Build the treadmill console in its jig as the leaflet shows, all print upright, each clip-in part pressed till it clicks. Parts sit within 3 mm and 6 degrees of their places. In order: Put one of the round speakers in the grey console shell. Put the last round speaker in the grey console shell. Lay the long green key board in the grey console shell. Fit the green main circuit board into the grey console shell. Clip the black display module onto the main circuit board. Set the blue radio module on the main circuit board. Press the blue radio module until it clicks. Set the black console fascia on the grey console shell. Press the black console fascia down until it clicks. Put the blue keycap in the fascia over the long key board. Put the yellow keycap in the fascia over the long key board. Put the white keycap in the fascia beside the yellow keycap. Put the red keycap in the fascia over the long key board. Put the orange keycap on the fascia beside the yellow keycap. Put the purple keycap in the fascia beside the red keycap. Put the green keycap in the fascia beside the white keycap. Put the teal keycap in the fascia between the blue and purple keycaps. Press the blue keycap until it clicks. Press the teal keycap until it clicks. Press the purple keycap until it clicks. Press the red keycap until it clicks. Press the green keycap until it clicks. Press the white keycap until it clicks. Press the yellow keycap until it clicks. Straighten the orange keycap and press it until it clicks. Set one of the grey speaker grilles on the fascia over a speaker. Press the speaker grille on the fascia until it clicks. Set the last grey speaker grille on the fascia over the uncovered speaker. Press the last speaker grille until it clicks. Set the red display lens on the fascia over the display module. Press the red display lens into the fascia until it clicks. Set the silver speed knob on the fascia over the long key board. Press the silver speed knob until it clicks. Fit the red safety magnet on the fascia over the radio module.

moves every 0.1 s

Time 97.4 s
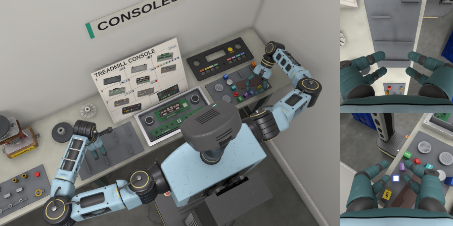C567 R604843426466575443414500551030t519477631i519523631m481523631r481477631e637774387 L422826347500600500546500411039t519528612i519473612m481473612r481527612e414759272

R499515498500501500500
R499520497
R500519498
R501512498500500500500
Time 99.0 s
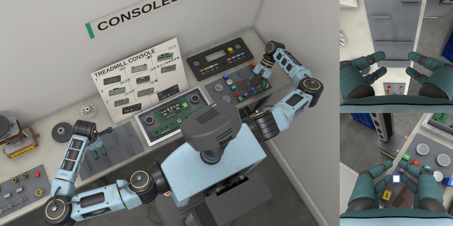C567 R603839425466575443415501552014t519484631i519514630m481518632r481482632e639771387 L422826347500600500546500411039t519528612i519473612m481473612r481527612e414759272

R453473489500509501500i500503501m500498499r500503500 L500500499
R435486485500512501500r500503499
R427493483499514501500t500501500m500497499r500504499
R423497482499515501500i500499500
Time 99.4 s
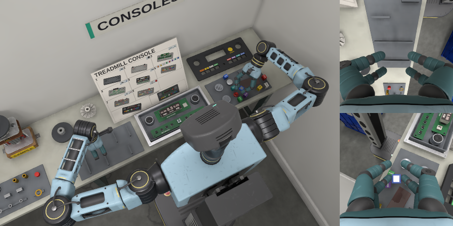C567 R584832422459575448422501562018t519483631i519517631m481518632r481482632e640767385 L422826347500600500546500411039t519528612i519473612m481473612r481527612e414759272

R422498482500515501500r500504498
R421498482500515501500m500496498
R421497482500515501500r500504498
R421497482500515501500e481526512
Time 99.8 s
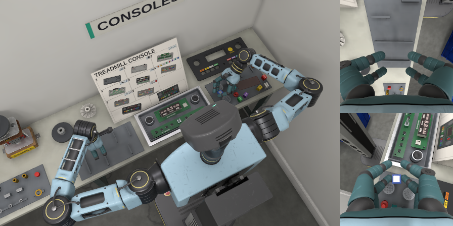C567 R557831416451575455433501575016t519484631i519516631m481518631r481483631e637774388 L422826347500600500546500411039t519528612i519473612m481473612r481527612e414759272

R422498483501515501500m500495498r500505498
R425498483501514501500r500505499
R430499484501514502500
R441507486500512502500m500495499r500505499
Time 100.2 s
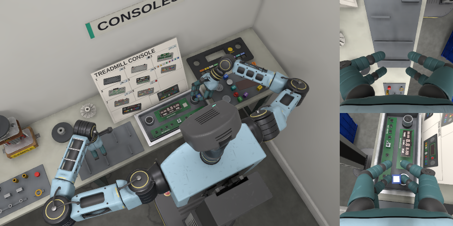C567 R531831411445575464447501585016t519484631i519516631m481517631r481483631e628784393 L422826347500600500546500411039t519528612i519473612m481473612r481527612e414760272

R454517489500509501500m500494499
R472527493500506501500r500506498
R486531497501503501500
R496528498
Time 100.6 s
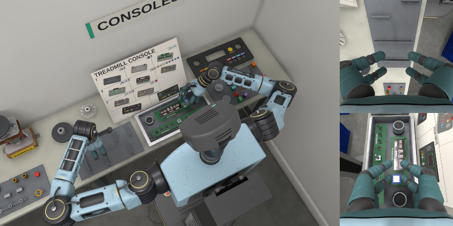C567 R518839408441575469454501589016t519484631i519516631m481517631r481483631e620792394 L422826347500600500546500411039t519528612i519473612m481473612r481527612e414760271

R499520499
R500512499m500493498r500507498
hold
hold
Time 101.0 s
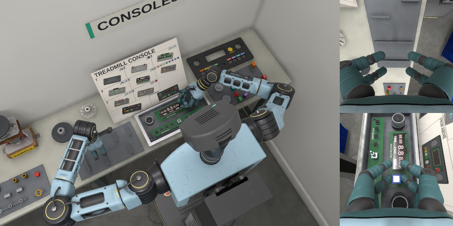C567 R518844408441575469454500589016t519484631i519516631m481517631r481483631e619794393 L422826347500600500546500411039t519528612i519473612m481473612r481527612e414759271

hold
Rm500492498
hold
Rr500508498
Rm500492497
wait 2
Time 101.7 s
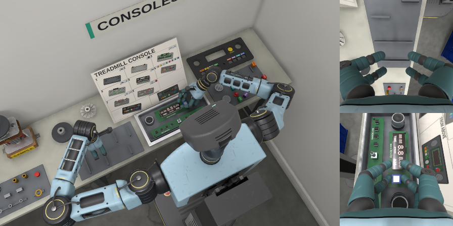C567 R518844408441575469454500589016t519484631i519516631m481517631r481483632e619794393 L422826347500600500546500411039t519528612i519473612m481473612r481527612e414760271

R501501500m500492497r500509497
R500503501
R500507501
R500510500
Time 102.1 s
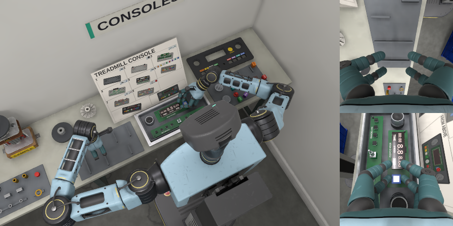C567 R517846408441575469454500589016t519484631i519516631m481517631r481483632e619794393 L422826347500600500546500411039t519528612i519473612m481473612r481527612e414760271

R501508499m500491497
Rr500510496
hold
hold
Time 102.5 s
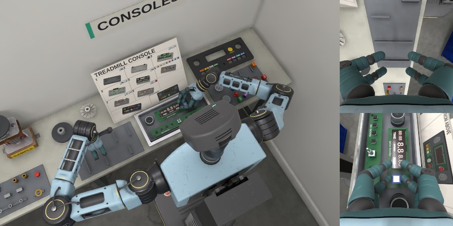C567 R518847408441575469454500589016t519484631i519516631m481517631r481483631e619795393 L422826347500600500546500411039t519528612i519473612m481473612r481527612e414759271

hold
hold
Rr500510497
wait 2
Rm500490496
Rt500493500i500507500m500497497r500504497
Rm500498497r500502497
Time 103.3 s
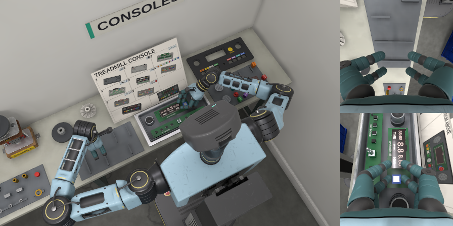C567 R518847408441575469454500589021t519481631i519518631m481517631r481483631e619795393 L422826347500600500546500411039t519528612i519473612m481473612r481527612e414760272

Rm500499498r500501497
Rm500500498r500500498
Rm500501499r500500499
Rm500501500r500499500
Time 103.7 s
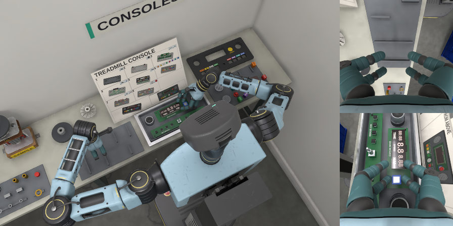C567 R518847408441575469454500589029t519477631i519523631m481519629r481482629e619795393 L422826347500600500546500411039t519528612i519473612m481473612r481527612e414760271

Rm500502501r500498501
R501495500m500503501r500497501
R501489500m500503502r500496502
R500485501m500503501
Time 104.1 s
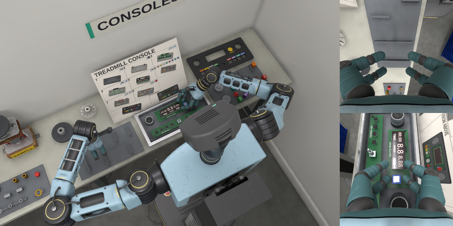C567 R518845408441575469454500589030t519477631i519523631m481522630r481479630e619794393 L422826347500600500546500411039t519528612i519473612m481473612r481527612e414760271

R500485500m500502501
R500489500
Rr500499500
hold
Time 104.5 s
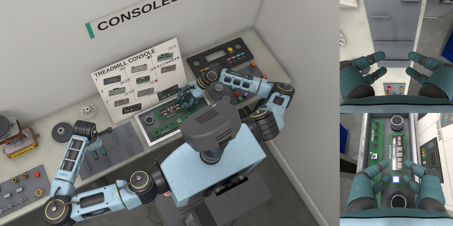C567 R517842409441575469454500589030t519477631i519523631m481523631r481477631e619793393 L422826347500600500546500411039t519528612i519473612m481473612r481527612e414760271

Rt500504500i500495500m500495500r500505500
Rr500505500
Rt500504500i500495500
Rt500504500i500495500m500495500r500505500
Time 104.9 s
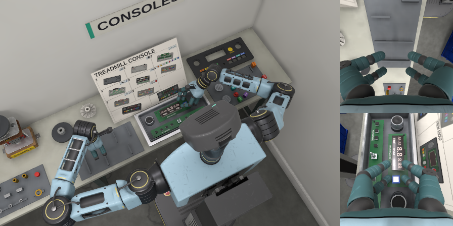C567 R517842409441575469454500589021t519481631i519518631m481518631r481482631e619793393 L422826347500600500546500411039t519528612i519473612m481473612r481527612e414760271

Rt500504500i500495500m500495500r500505500
Rt500504500i500495500m500495500r500505500
Rt500504500i500495500m500495500r500505500
Rt500504500i500495500m500495500r500505500
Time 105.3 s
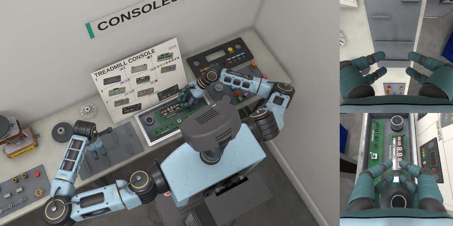C567 R517842409441575469454500589011t519486631i519513631m481513631r481487631e619793393 L422826347500600500546500411039t519528612i519473612m481473612r481527612e414760271

Rt500504500i500495500m500495500r500505500
Rt500504500i500495500m500495500r500505500
Rt500504500i500495500m500495500r500505500
Rt500504500i500495500m500495500r500505500
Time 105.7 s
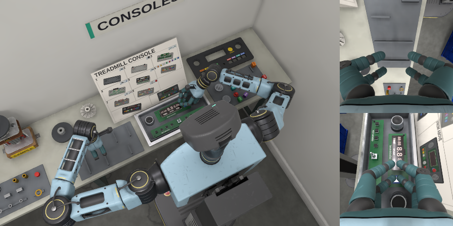C567 R517842409441575469454500589000t519491631i519507631m481508631r481492631e619793393 L422826347500600500546500411039t519528612i519473612m481473612r481527612e414760271

R501500499t500504500m500496500r500504500
R501504499t500504500
R501507499t500505498i500492496m500492496r500508496
R501510500t500509495i500484492m500484492r500516492
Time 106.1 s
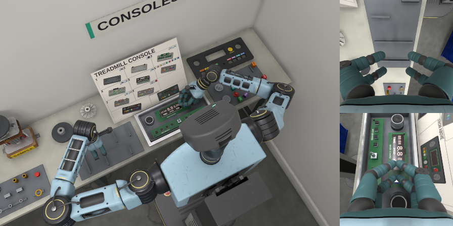C567 R518844409441575469454500589000t519493631i519506631m481506631r481494631e619794393 L422826347500600500546500411039t519528612i519473612m481473612r481527612e414760271

R501510500t500503498i500493497m500493497r500507497
R501509500
R501510500r500506498
Rt500503499m500495498r500505498
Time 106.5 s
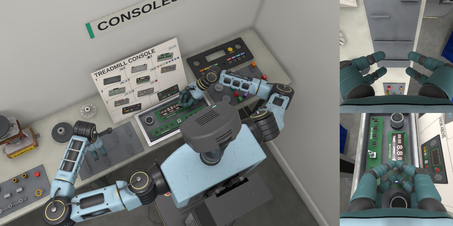C567 R517845409441574470454500589000t519493631i519505631m481506631r481494631e619794393 L422826346500600500546500411039t519528612i519473612m481473612r481527612e414759272

hold
Ri500495498
Rt500503499m500496498r500504498
Rt500502499
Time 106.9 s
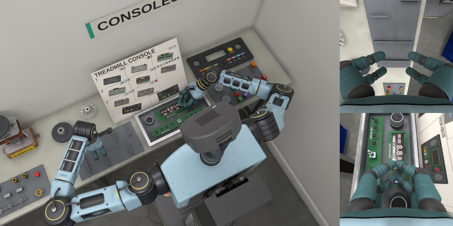C567 R517845409441575470454500589000t519493631i519505631m481505630r481494630e618794393 L422826347500600500546500411039t519528612i519473612m481473612r481527612e414760272

hold
Rm500497499
Rr500504499
R502510500
R502511500m500498499r500503499
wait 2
R501497500
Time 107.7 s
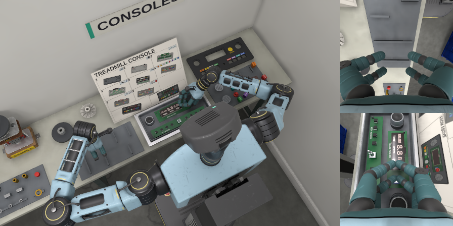C567 R517845408441575470454500589000t519492631i519505631m481506629r481494629e618795393 L422826346500600500546500411039t519528612i519473612m481473612r481527612e414760272

R502484501500499499500i500496498m500498500r500502500
R503471504501495498500t500502499
R505463508502488496500
R509467514505477493500
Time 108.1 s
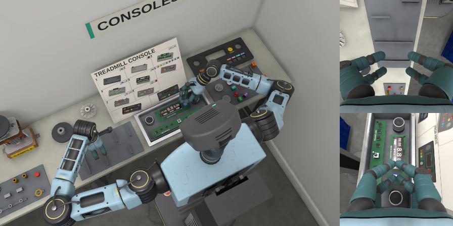C567 R519836411446577466447500585000t519492631i519505631m481507630r481493630e618792395 L422826347500600500546500411039t519528612i519473612m481473612r481527612e414760272

R512475520508467490500
R515484526511460488500i500496498e461486527
R516489528513457488500t500501499i500497498m500498499
R516491528515456490500t500487504i500512504m500513504r500488504
